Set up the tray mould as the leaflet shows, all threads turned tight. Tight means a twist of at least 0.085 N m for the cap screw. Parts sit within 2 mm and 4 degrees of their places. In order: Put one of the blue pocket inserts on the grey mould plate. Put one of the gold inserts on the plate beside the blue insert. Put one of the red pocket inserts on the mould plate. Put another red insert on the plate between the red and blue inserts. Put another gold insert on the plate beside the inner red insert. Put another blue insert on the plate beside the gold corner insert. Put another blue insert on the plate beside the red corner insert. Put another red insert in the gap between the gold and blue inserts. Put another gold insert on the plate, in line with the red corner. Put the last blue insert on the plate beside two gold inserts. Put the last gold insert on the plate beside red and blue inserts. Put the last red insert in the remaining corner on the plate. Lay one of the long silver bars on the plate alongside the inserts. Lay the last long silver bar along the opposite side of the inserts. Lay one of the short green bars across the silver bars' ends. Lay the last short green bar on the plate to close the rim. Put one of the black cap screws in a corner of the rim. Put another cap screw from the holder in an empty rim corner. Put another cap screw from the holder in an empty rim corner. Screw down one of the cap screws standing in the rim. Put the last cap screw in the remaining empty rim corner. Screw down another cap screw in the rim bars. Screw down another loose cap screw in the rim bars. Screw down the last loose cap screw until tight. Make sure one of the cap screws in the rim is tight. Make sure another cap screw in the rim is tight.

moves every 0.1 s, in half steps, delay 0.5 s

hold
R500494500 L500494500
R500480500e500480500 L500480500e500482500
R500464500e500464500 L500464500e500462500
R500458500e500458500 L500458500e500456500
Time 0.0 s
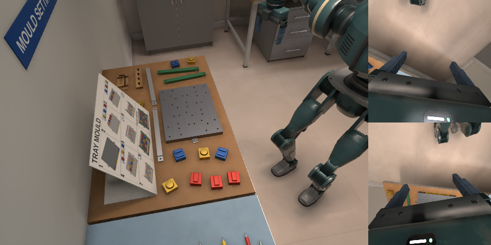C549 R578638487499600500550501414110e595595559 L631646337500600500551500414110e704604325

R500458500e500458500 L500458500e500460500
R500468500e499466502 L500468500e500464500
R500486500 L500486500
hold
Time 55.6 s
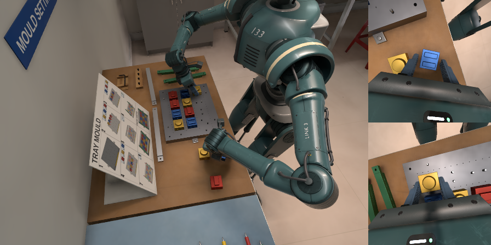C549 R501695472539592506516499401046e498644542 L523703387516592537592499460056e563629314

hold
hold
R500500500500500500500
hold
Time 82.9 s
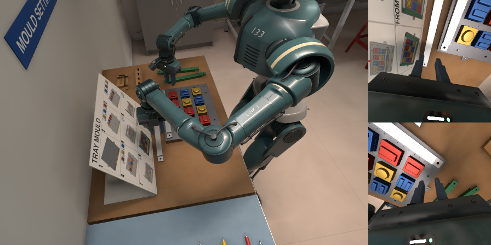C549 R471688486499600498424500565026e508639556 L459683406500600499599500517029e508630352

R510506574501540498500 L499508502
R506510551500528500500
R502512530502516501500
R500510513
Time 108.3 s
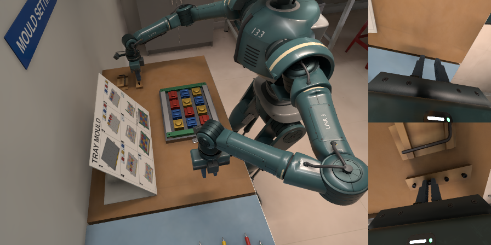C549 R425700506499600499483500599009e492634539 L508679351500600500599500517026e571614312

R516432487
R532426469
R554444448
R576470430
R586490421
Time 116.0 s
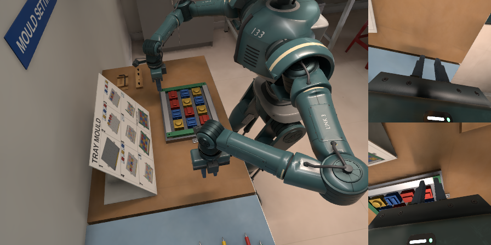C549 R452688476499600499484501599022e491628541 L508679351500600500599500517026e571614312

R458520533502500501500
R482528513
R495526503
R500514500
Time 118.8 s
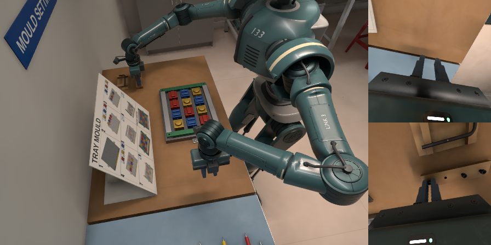C549 R427700496499600500484500599009e490631536 L508679351500600500599500517026e571614312

R539468419
R548484405
R550492399498500499500e483498463
R550494399
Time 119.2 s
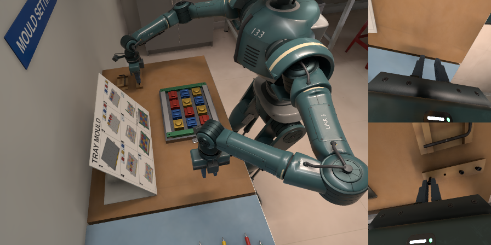C549 R428693494499600500484500599009e489627538 L508679351500600500599500517026e571614312

R547494402
R549494401
R549494401
R549494403
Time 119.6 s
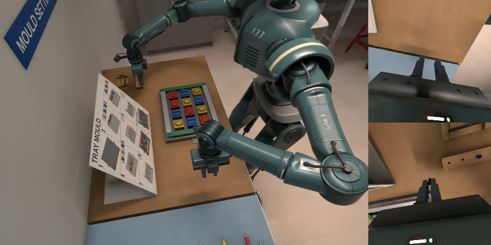C549 R437686475499600500484500599009e486626532 L508679351500600500599500517026e571614312

R550496402
R547496402
R549494401
R548494405
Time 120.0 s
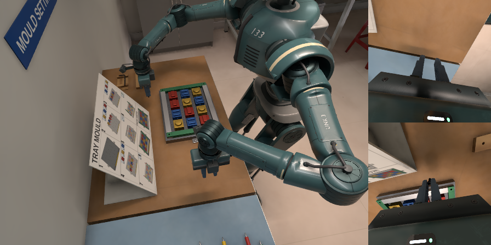C549 R450685451499600499484501599009e482627519 L508679351500600500599500517026e571615312

R546496407
R540502417
R534508432
R523516452
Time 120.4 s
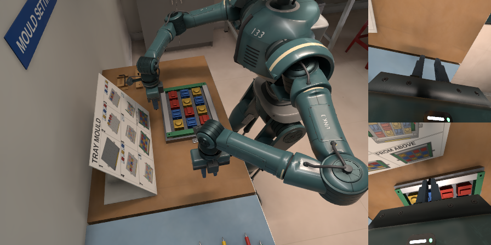C549 R459684432499600499484501599009e481628502 L508679351500600500599500517026e571615312

R510524477
R502522494
R500514500
R500506500
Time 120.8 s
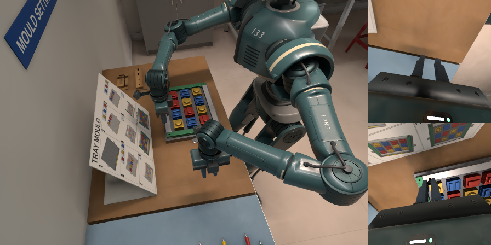C549 R469684412499600499484500599009e483629485 L508679351500600500599500517026e571615312

hold
hold
hold
hold
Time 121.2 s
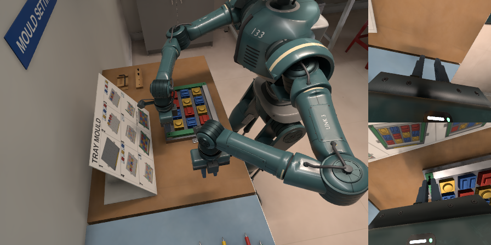C549 R471688408499600499484501599009e484631482 L508679351500600500599500516026e571615312

R500502500
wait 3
R500502500
R502506501
R502508501
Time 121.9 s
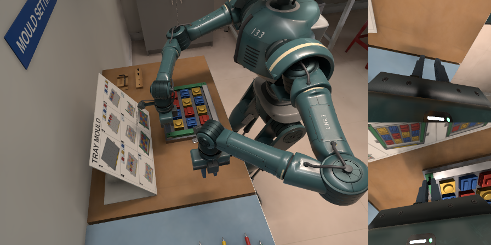C549 R471689408499600499484501599009e484631482 L508679351500600500599500517026e571614312

R500508500
R500508500
R500508500
R500510500
R500510500
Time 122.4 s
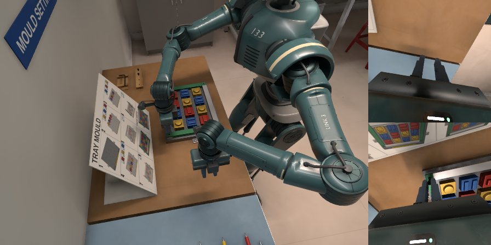C549 R471690408499600499484501599009e484632482 L508679351500600500599500517026e571614312

R500510500
R500512500
R500512500
R500510500
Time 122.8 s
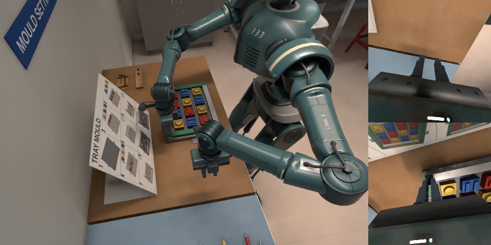C549 R471692408500600499484501599009e485632482 L508679351500600500599500517026e571614312

R500508500
hold
hold
R500504500500500500514
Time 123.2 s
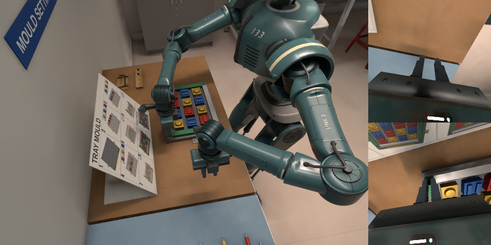C549 R471694408500600499484501599009e485634482 L508679351500600500599500517026e571614312

hold
hold
hold
R499490502
R498470506
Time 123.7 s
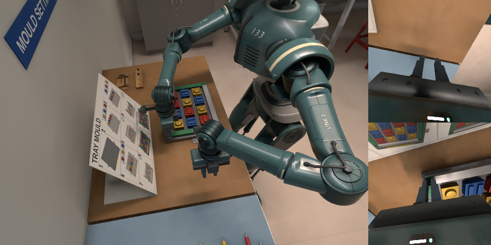C549 R471695407499600499484501599008e485634482 L508679351500600500599500517026e571614312

R490460523
R478470554
R466482578
R458494594
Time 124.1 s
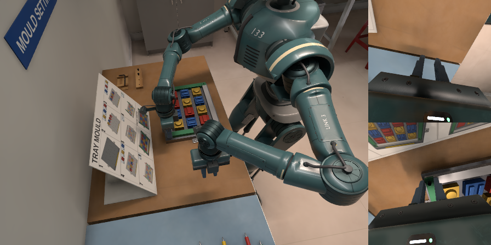C549 R471695408499600499484501599023e485634482 L508679351500600500599500517026e571615312

R456500600
R456504603
R457504602
R457504602
